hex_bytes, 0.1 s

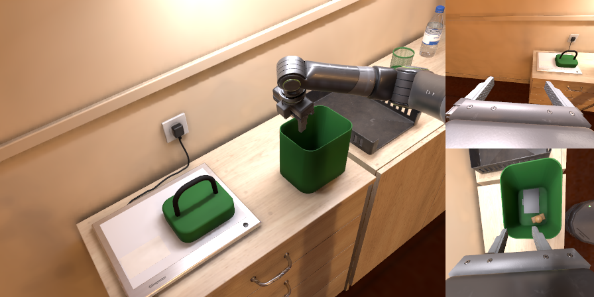R 130 702 836, 10 95 29, 58 18 -80, 52. L -172 499 13, -59 50 63, 77 11 63, 110. Camera 940, -7 68 73, 99 11 0

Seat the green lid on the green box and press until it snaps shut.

6DC7D47E088F7E683E894800800800800800800000
